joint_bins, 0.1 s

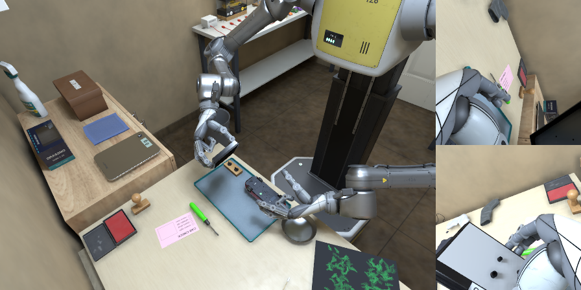R joints 27 45 -45 119 39 -47 100, 596 -65 191, -6 85 -52, 95 -11 -29, 82, tips 10 1 134, 26 98 135, 7 99 135, -11 47 60. L joints 2 36 -31 113 75 -17 76, 540 98 129, 13 -98 17, -87 -3 50, 101, tips 9 7 134, 26 -110 136, 7 -109 135, -11 -43 71. Torso joints 768. Base. Camera 919 392 777, -40 -59 -70, -77 63 -8

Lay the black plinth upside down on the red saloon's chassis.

120 124 134 126 135 141 131 166 128 128 128 128 128 128 128 128 128 128 128 128 128 126 128 128 125 127 130 248 128 128 128 128 128 128 128 128 128 128 128 128 128 128 128 128
